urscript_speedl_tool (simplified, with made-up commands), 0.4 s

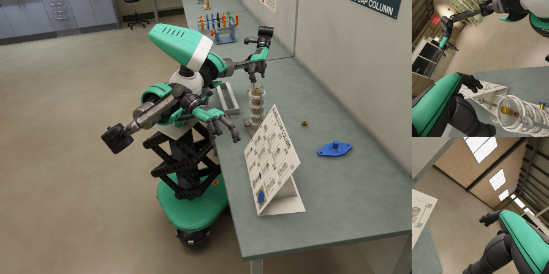R -3 597 803, 25 85 -47, 67 -50 -55, 96, tips 15 -10 123, 24 103 125, 6 103 125, -10 40 66, -22 39 59. L 182 648 1351, 10 95 -29, 59 18 79, 76, tips 15 -1 125, 24 -92 125, 6 -92 125, -10 -40 66, -22 -39 59. Base. Camera 1740, -6 58 81, 99 11 0

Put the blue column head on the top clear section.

right: speedl(in_tool([0.000, 0.000, 0.000, 0.00, 0.00, 0.00]), a=5)
right: rq_move(0)
right: set_thumb([0.000, 0.000, 0.000])
right: set_index([0.000, 0.000, 0.000])
right: set_middle([0.000, 0.000, 0.000])
right: set_ring([0.000, 0.000, 0.000])
right: set_little([0.000, 0.000, 0.000])
left: speedl(in_tool([-0.054, -0.020, -0.018, -0.20, 0.12, -0.69]), a=5)
left: rq_move(110)
left: set_thumb([0.000, -0.017, 0.000])
left: set_index([0.000, 0.015, 0.000])
left: set_middle([0.000, 0.013, 0.000])
left: set_ring([0.000, 0.000, 0.000])
left: set_little([0.000, 0.000, 0.000])
set_base([0.000, 0.000, 0.000])
